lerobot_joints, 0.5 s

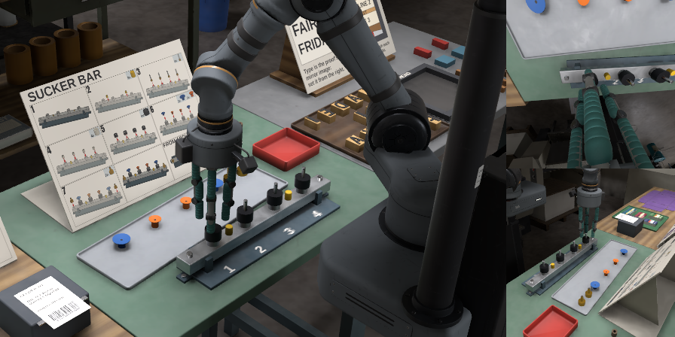R joints 34 -72 27 119 -10 39 -12, 444 112 108, 0 0 -100, 65 -76 0, 42. Torso joints 821. Camera -469 1064 1046, 55 -64 -53, -74 -67 5
{"j1.pos": 33.6, "j2.pos": -71.9, "j3.pos": 27.2, "j4.pos": 119.0, "j5.pos": -10.3, "j6.pos": 39.2, "j7.pos": -11.9, "grip.pos": 33, "t1.pos": 820.7}

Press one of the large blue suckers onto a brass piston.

{"j1.pos": 22.4, "j2.pos": -57.5, "j3.pos": 33.8, "j4.pos": 97.4, "j5.pos": -15.3, "j6.pos": 57.2, "j7.pos": -16.8, "grip.pos": 38, "t1.pos": 820.6}
